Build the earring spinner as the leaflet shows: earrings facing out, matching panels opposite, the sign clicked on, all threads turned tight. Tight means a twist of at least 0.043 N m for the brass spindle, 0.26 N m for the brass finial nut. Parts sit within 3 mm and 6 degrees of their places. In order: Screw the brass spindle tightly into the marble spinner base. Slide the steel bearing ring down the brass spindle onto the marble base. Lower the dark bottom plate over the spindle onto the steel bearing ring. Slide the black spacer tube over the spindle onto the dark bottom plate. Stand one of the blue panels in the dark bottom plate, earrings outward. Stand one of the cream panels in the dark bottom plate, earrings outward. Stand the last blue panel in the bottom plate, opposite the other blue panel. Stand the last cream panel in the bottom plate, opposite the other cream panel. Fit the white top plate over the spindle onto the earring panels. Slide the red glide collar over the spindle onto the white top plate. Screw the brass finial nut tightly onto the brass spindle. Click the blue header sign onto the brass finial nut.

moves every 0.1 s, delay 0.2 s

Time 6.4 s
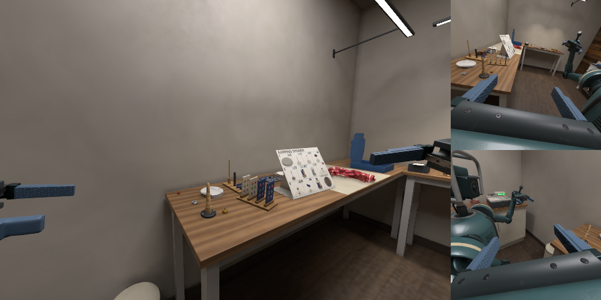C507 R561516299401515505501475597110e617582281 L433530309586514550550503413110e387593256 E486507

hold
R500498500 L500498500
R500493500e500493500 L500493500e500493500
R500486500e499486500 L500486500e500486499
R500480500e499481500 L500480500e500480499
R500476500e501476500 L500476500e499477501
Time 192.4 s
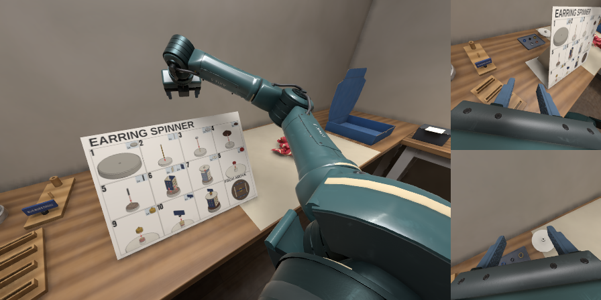C531 R460532400478560577596501527084e540529347 L396560279521556580597499475045e393591193 E455531

B497479500
B498481500
B498483500
B498484500
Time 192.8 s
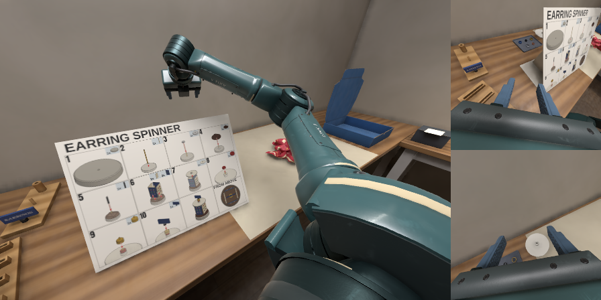C531 R460532400478560577596501527084e539529347 L396560279521556580597499475045e393591193 E455531

B498486500
B498487501
B498489501
B499491500
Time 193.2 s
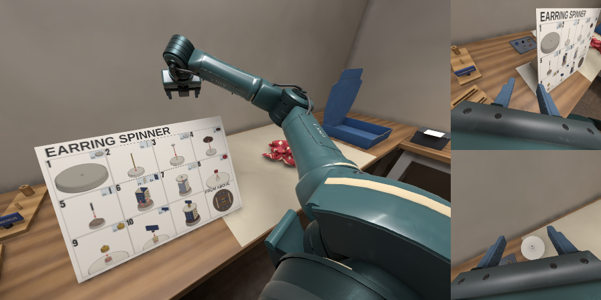C531 R460532400478560577596501527084e539529347 L396560279521556580597499475045e393591193 E455531

B499493499
B500495500
B500497500
hold
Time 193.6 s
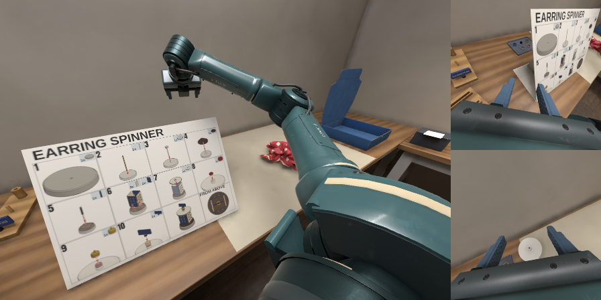C531 R460532400478560577596501527084e540529347 L396560279521556580597499475045e393591193 E455531

hold
hold
E510499
E533497
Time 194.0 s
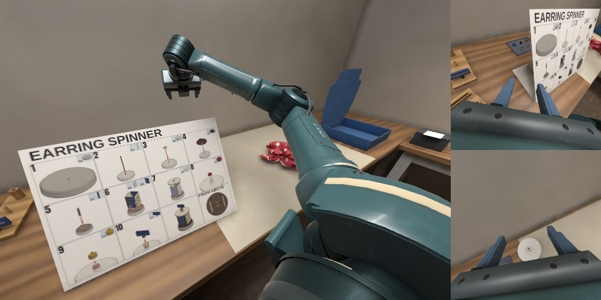C531 R460532400478560577596501527084e540529347 L396560279521556580597499475045e393591193 E455531

E564493
E597490
E624487
E642486
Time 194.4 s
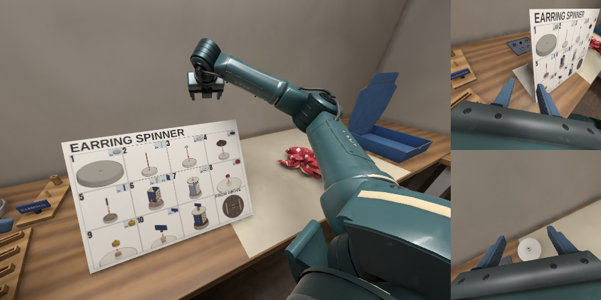C530 R489532405491560580599501511084e559530339 L406560296534556575591499459045e389591212 E464530

E649485
E645486
E631487
E606489
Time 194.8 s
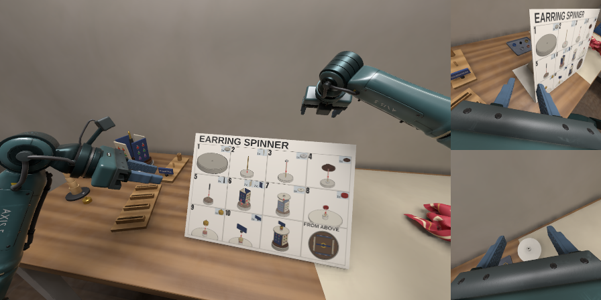C526 R593534378538560571588501452084e612531284 L463562336571556542552499414045e400593277 E499526

E572493
hold
hold
hold
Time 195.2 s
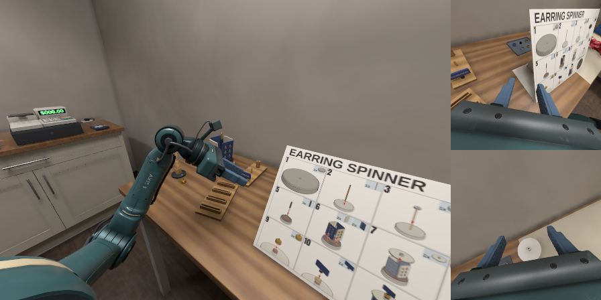C524 R649535323564560547559501419084e626532230 L513563341582556508510499401045e432594315 E525524

hold
hold
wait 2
R503500502500498500462
R507500505500496500500
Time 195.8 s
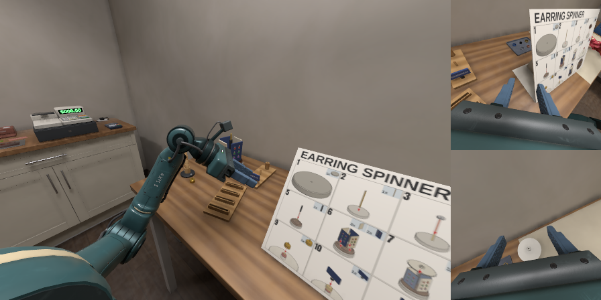C524 R652535318566560545556501417084e626532226 L517563341583556505507499400045e435594317 E526524

R512503508500493500500
R515506511500490500500
R515514511500487500500
R512521510500484500500
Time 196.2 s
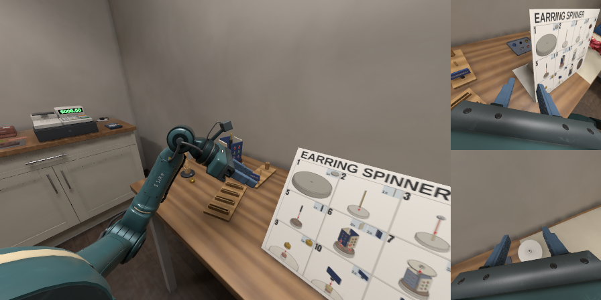C524 R656536321562560550562501422060e627533225 L517563341583556505507499400045e435594317 E526524

R507530507501483499500
R502536505501483499500
R499539503501482500500
R498540503500482500500
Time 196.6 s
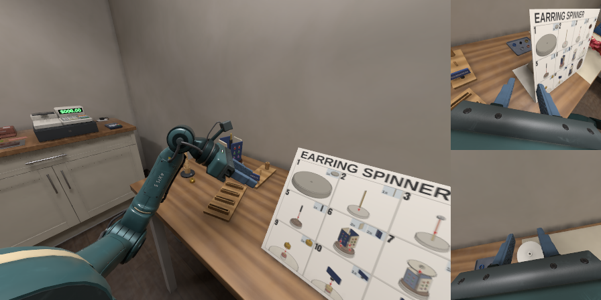C524 R660546325549559564579501439046e629539221 L517563341583556505507499400045e435594317 E526524

R498540502500483500500
R498541502500483500500
R497541502500482500500
R497540501500482500500
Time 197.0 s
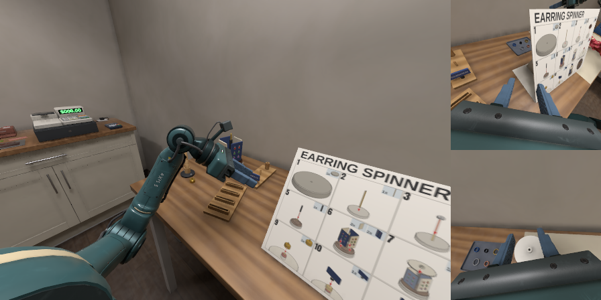C524 R660563326531559575592501462046e630547214 L517563341583556505507499400045e435594317 E526524

R498539501501483500500
R498539501501483499500
R498536501500484499500
R498530501500487500500
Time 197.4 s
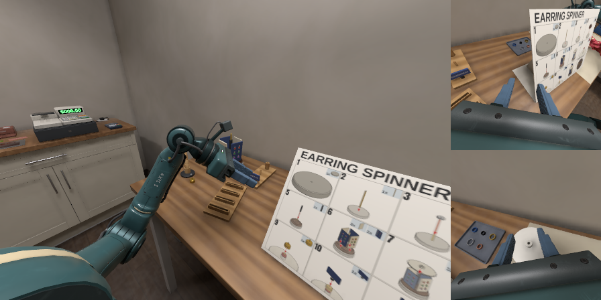C524 R659581327510558581599501487046e630553211 L517563341583556505507499400045e435594317 E526524

R498521500500491500500
R498513500500494500500
R499506500500497499500
hold
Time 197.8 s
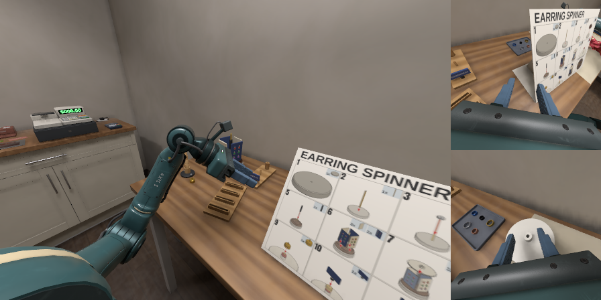C524 R658592327496557582600500504046e629560214 L517563341583556505507499400045e435594317 E526524

R500500500
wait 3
R500503503
R500507506e499500506
R500512509
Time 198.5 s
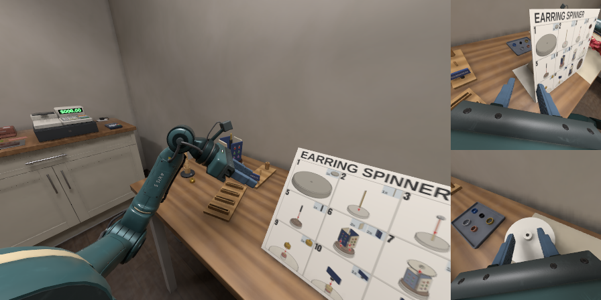C524 R658593327496557582600500506046e629561214 L517563341583556505507499400045e435594317 E526524

R500515510
R499515509
R500513507
R500509504
